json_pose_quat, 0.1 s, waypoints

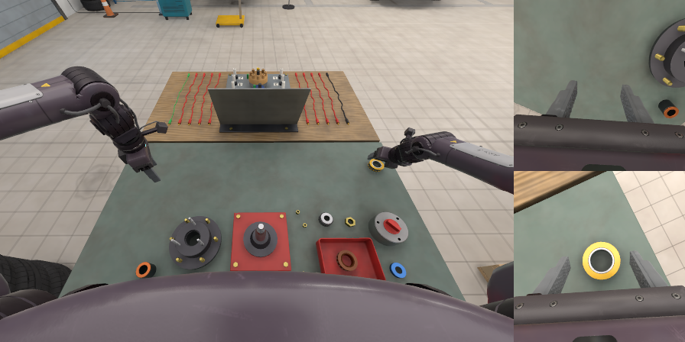R 620 -541 57, 50 -18 -85, -34 -94 0, 82. L 470 335 193, 0 0 -100, -89 -45 0, 60. Base. Head 0 55. Camera 128 -1 684, 57 0 -82, 0 -100 0
{"right": {"position": [0.620, -0.541, 0.057], "rotation": [0.046, 0.947, -0.166, 0.270], "gripper": 0.082}, "left": {"position": [0.470, 0.335, 0.193], "rotation": [0.000, 0.852, -0.523, -0.001], "gripper": 0.060}, "base": [0.000, 0.000, 0.000], "head": [-0.001, 0.961]}

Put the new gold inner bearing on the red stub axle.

{"right": {"position": [0.619, -0.542, 0.058]}, "left": {"position": [0.469, 0.335, 0.192], "rotation": [-0.001, 0.851, -0.526, 0.000]}, "head": [0.001, 0.962]}
